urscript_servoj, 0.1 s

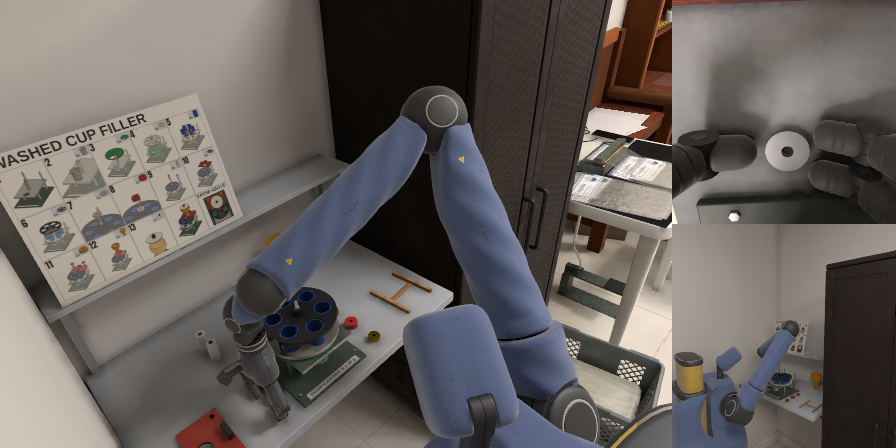R joints 145 9 -112 123 -48 39 -152, 488 115 3, 0 0 -100, 100 1 0, 36, tips 0 -30 159, 15 29 160, -15 29 160. Torso joints 287. Base. Camera -143 290 838, 71 -45 -54, -58 -81 -10
servoj([2.5342, 0.1505, -1.9599, 2.1530, -0.8293, 0.6738, -2.6521])
rq_move(194)
set_thumb([0.000, -0.030, 0.159])
set_index([0.015, 0.029, 0.160])
set_middle([-0.015, 0.029, 0.160])
set_torso([0.287])
set_base([0.000, 0.000, 0.0000])

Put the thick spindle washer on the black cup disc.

servoj([2.5333, 0.1503, -1.9592, 2.1536, -0.8295, 0.6720, -2.6508])
rq_move(191)
set_thumb([0.000, -0.031, 0.158])
